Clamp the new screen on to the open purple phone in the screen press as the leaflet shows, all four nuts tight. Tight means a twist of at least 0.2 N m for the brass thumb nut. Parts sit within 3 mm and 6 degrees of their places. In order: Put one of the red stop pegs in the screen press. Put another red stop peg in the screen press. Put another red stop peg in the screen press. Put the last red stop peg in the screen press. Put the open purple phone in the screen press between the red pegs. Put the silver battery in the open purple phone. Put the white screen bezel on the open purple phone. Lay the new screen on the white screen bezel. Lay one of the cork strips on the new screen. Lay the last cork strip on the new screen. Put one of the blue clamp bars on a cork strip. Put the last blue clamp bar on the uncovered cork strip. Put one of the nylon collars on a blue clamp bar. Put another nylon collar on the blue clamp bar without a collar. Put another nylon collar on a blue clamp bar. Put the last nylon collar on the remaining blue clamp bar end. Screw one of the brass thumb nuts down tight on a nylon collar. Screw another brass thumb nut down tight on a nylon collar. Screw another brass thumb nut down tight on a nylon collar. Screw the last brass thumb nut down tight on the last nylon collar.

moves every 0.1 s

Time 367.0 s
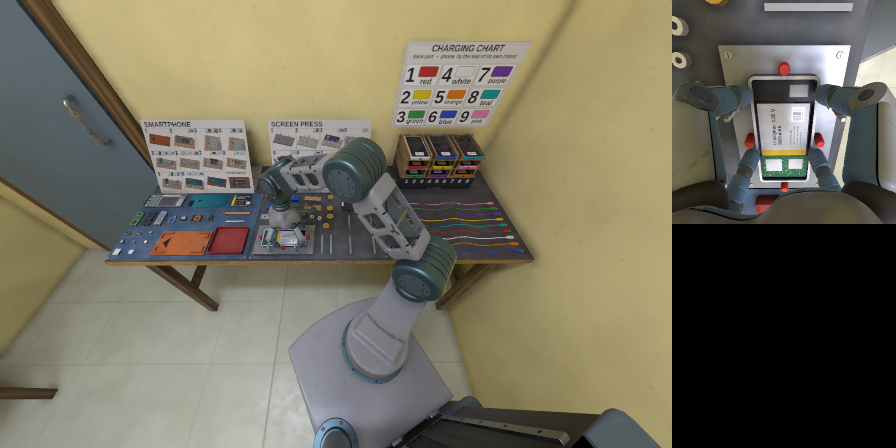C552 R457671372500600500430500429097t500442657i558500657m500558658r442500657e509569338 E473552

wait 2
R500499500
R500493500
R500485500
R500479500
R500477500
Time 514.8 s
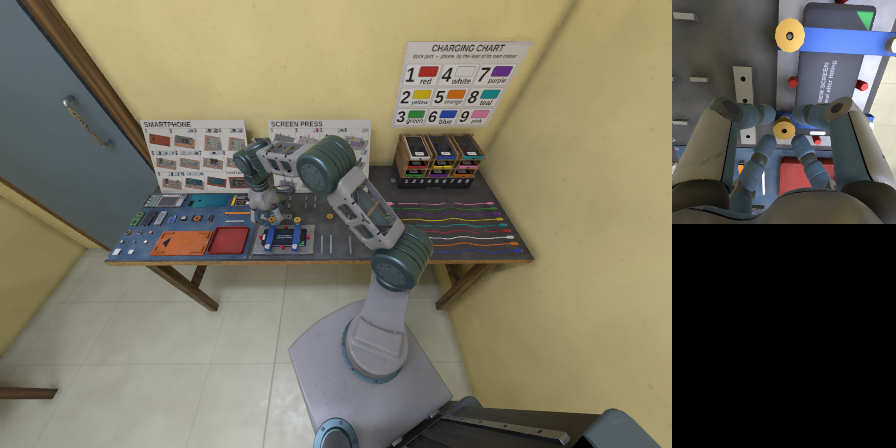C552 R440662385500600500434500425034t500473657i526500658m500526657r473500658e495573347 E473552

R500500500500439500500
R500500500500439501500
R500500500500439501500e503502499
R500500500501439500500
R500500499501444500500
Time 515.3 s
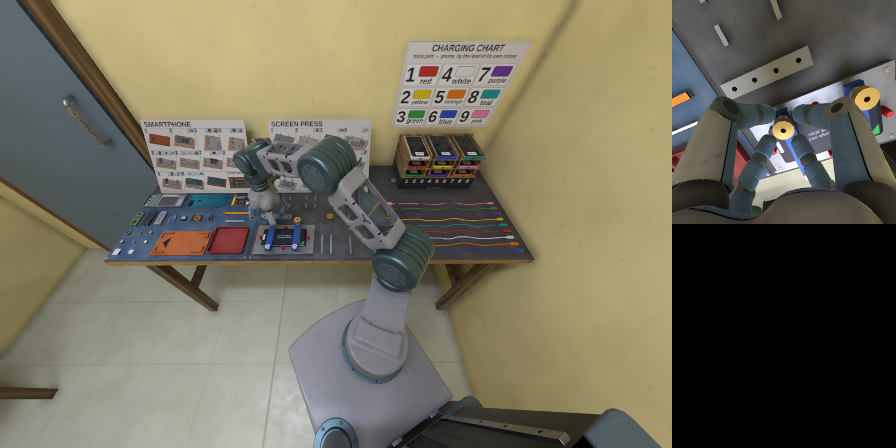C552 R440662385500600500549500413034t500473657i526500658m500526657r473500658e496574346 E473552

R500499500500465500500
R500499500500487500500
R500500501500498500500
hold
Rt500505500i495500500m500496500r505500500
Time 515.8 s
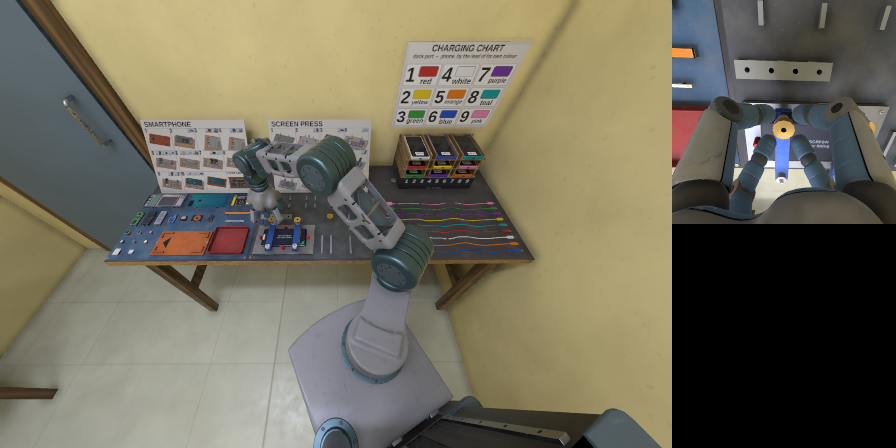C552 R440662385500600500573500432034t500473657i526500658m500526657r473500658e496573346 E473552

R501500500500501500500
R500500500500503500500t500505500i495500500m500496500r505500500
R500500500500510500500t500505500i495500500m500496500r506500500
R500500500500519500500t500505500i495500500m500496500r506500500
R500500500500535500500t500501500i495500500m500496501r501500500e501502500
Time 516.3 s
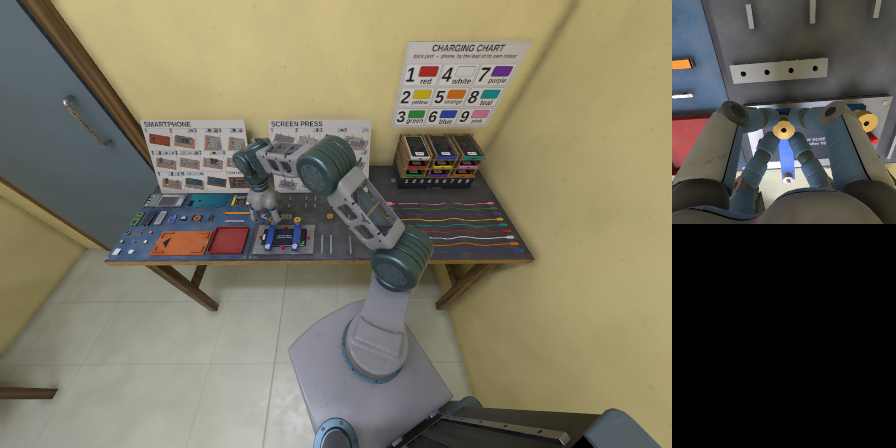C552 R439662385500600500566500425023t500480658i520500658m500521657r479500658e496573346 E473552

R501500500500549500500t500503498i496500497m500497498r505500497
R501500500500555500500t500508496i489500494m500490495r512500494
R500500500500556500500t500512494i483500491m500484491r520500490
R500500500500557500500t500512494i482500491m500483491r520500490
R500499500500557500500e500500500
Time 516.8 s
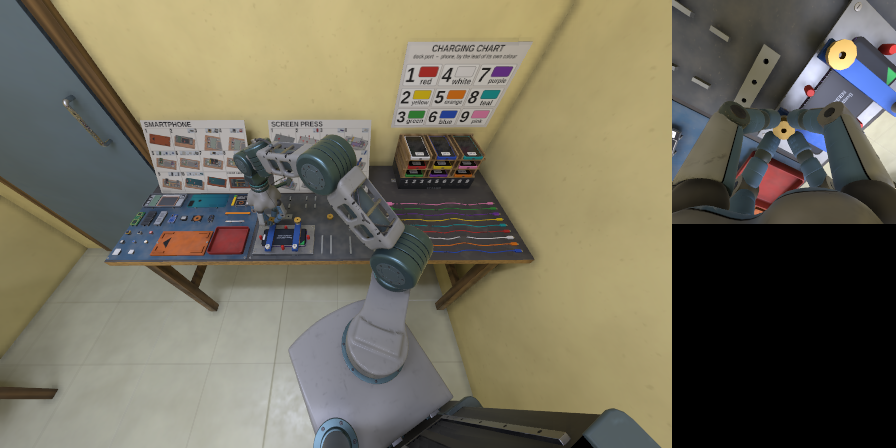C552 R440663385500600500471500404019t500481657i518500657m500519657r480500658e496573347 E473552

R500499500500556499500
R500499500500556500500
R500499500500557500500
R500499500500557500500e501502500
R500499501500557500500
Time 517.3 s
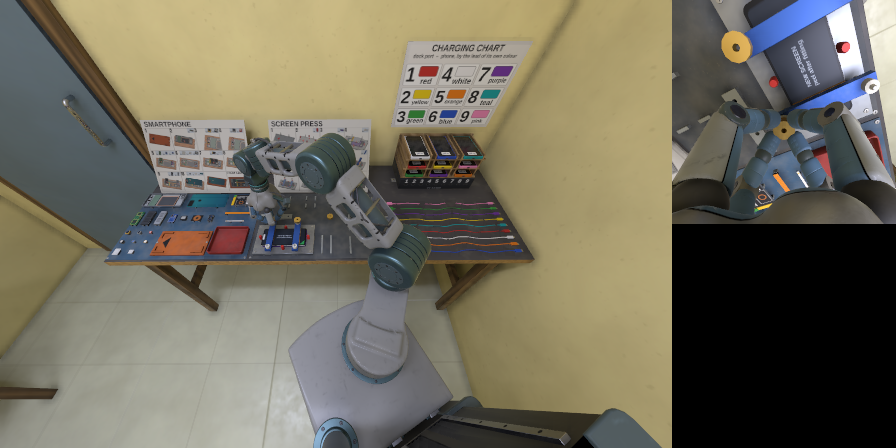C552 R440663385500600500403500477019t500481657i518500657m500519657r481500658e495572346 E473552

R500499501500556500500
R500499501500556500500
R500499501500557500500
R501499501500557500500
R501499501500557500500e502501500
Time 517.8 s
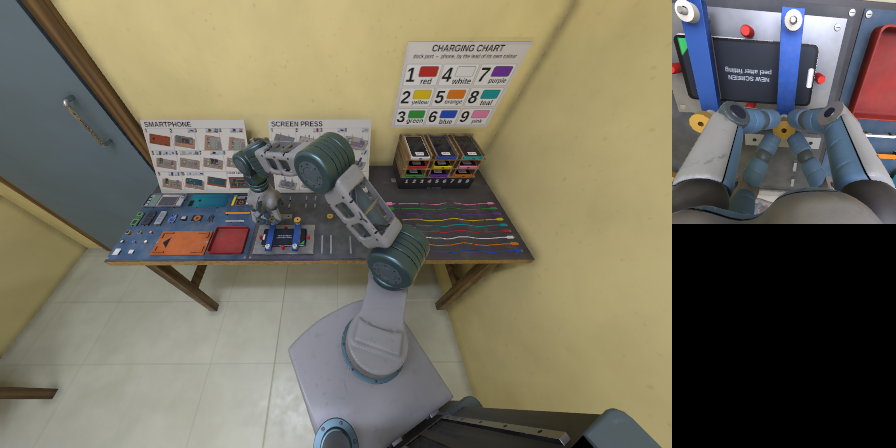C551 R439663385500600500424500565019t500481657i519500657m500519657r481500658e495571347 E473552

R501499501500557500500
R501499501500557500500
R501499500500556500500
R501499500500556500500
R501499500500557500500
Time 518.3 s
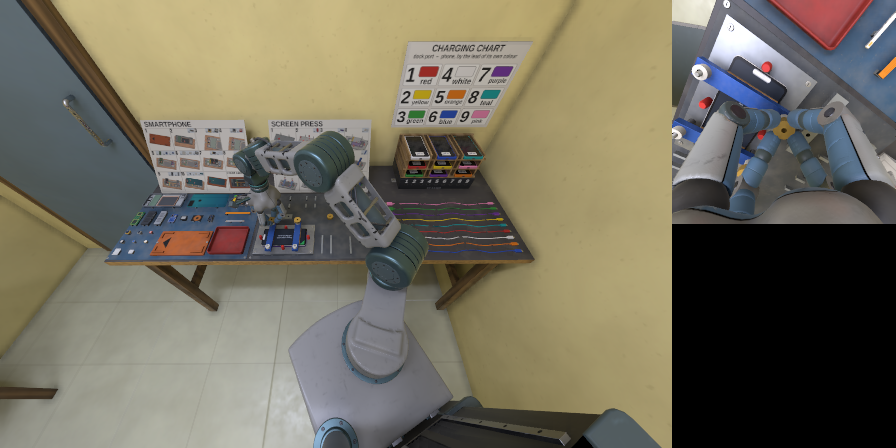C552 R439663385500600500517500599019t500481657i519500657m500519657r481500658e495571347 E473552

R501499500500557500500e501500500
R501499500500557500500
R501499500500556500500
R501499500500556500500
R501499500500557500500
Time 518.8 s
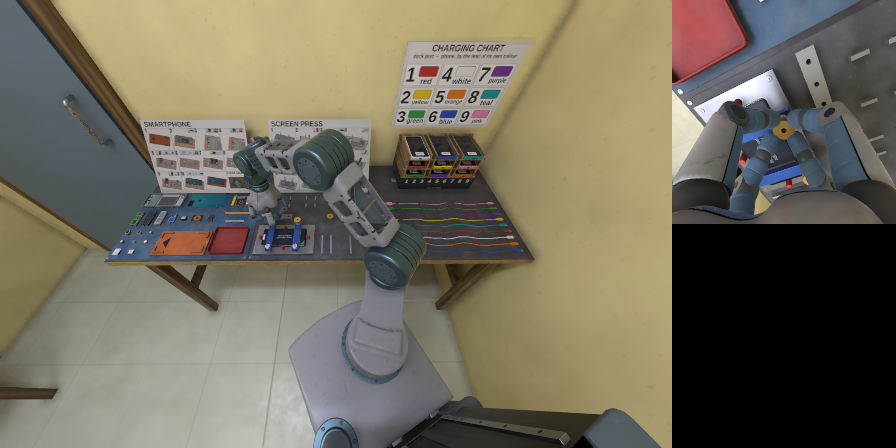C552 R439663385500600500597500525019t500481657i519500657m500519657r481500658e494570347 E473552

R501499500500557499500e499500500
R501499500500553499500
R501499500500533500500
R501499500500512500500
hold
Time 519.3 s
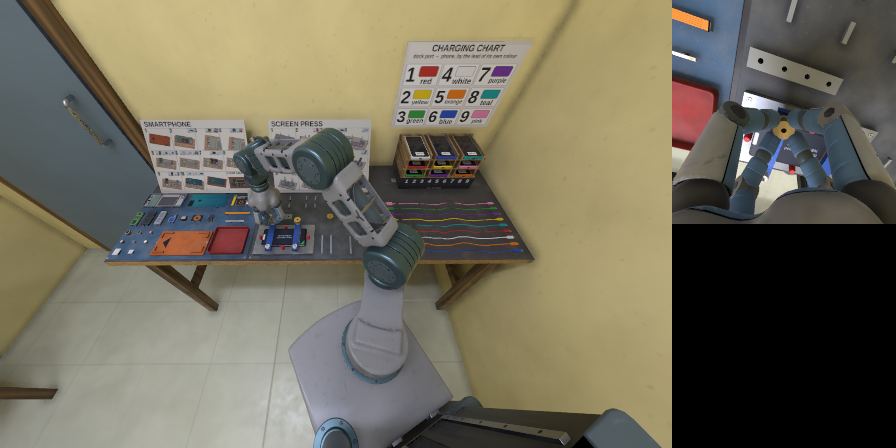C552 R440663385500600500589500455019t500481657i518500657m500519657r481500658e494569347 E473552

hold
Rt500505498i491500496m500491496r510500496
R501499500500496500500t500499500i499500500m500499500r499500500
R501499500500489500500t500498500i502500500m500502500r498500500
R500500500500481500500t500496500i504500500m500504500r496500500
